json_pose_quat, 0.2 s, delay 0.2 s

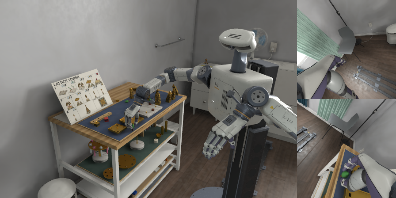R 514 -333 41, 0 0 -100, 91 41 0, 17, tips 15 30 124, 24 62 125, 6 62 125, -10 40 66, -22 39 60. L 405 363 299, 0 0 -100, -100 0 0, 96, tips 15 12 123, 21 -106 124, 4 -106 125, -13 -107 122, -28 -104 102. Base. Camera 910 950 806, -33 -86 -40, -93 36 1
{"right": {"position": [0.514, -0.333, 0.041], "rotation": [0.001, -0.541, -0.841, -0.001], "gripper": 0.017, "thumb": [0.015, 0.030, 0.124], "index": [0.024, 0.062, 0.125], "middle": [0.006, 0.062, 0.125], "ring": [-0.010, 0.040, 0.066], "little": [-0.022, 0.039, 0.060]}, "left": {"position": [0.405, 0.363, 0.299], "rotation": [0.000, 0.707, -0.707, 0.000], "gripper": 0.096, "thumb": [0.015, 0.012, 0.123], "index": [0.021, -0.106, 0.124], "middle": [0.004, -0.106, 0.125], "ring": [-0.013, -0.107, 0.122], "little": [-0.028, -0.104, 0.102]}, "base": [0.000, 0.000, 0.000]}

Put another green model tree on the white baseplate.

{"right": {"gripper": 0.011, "thumb": [0.015, 0.036, 0.122], "index": [0.024, 0.059, 0.125], "middle": [0.006, 0.058, 0.124], "ring": [-0.010, 0.040, 0.065], "little": [-0.021, 0.039, 0.059]}}
